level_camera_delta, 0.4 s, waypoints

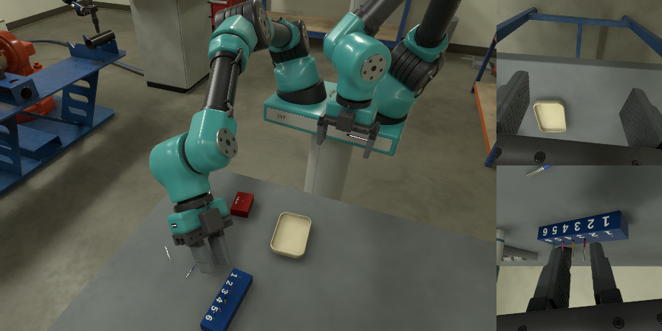R -62 511 372, 31 76 -57, 74 18 65, 24. L 213 436 631, 0 100 0, 88 0 -48, 94. Camera 574, 0 62 78, 100 0 0

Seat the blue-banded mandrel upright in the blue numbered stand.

R481494512503464565500 L500500500
